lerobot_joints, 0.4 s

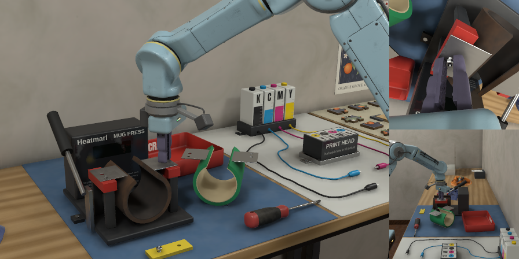R joints -32 30 10 93 -24 67 -16, 470 330 126, 1 0 -100, -67 75 0, 10. Torso joints 416. Camera -409 760 497, 83 -47 -31, -49 -87 0
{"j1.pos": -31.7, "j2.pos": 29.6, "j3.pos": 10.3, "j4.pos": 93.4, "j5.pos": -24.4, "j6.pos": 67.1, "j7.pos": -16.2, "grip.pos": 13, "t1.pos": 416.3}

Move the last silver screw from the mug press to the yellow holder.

{"j1.pos": -23.0, "j2.pos": 30.3, "j3.pos": 22.3, "j4.pos": 94.3, "j5.pos": -31.4, "j6.pos": 67.7, "j7.pos": -61.8, "grip.pos": 0, "t1.pos": 416.4}
